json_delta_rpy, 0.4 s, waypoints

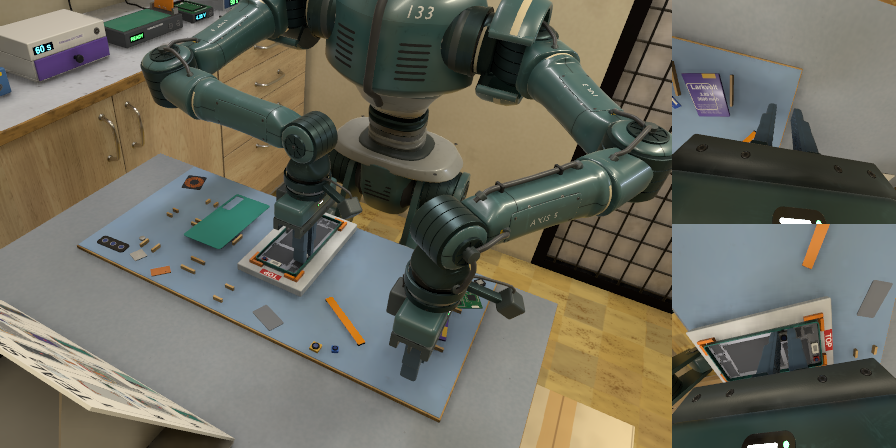R 409 24 41, 0 0 -100, 100 -1 0, 11. L 548 265 70, 0 0 -100, 100 0 0, 22. Base. Camera 996 342 616, -72 -33 -61, -46 88 8

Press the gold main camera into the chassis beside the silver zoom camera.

{"right": {"position": {"x": -0.3, "y": -0.2, "z": 3.5}, "rotation": {"roll": 0.0, "pitch": 0.0, "yaw": 0.5}, "grip": 0.24}, "left": {"position": {"x": 0.1, "y": -0.1, "z": -0.1}, "rotation": {"roll": 0.0, "pitch": 0.0, "yaw": 0.2}}, "base": {"forward": 0.1, "left": 0.1, "turn_left": 0.0}}
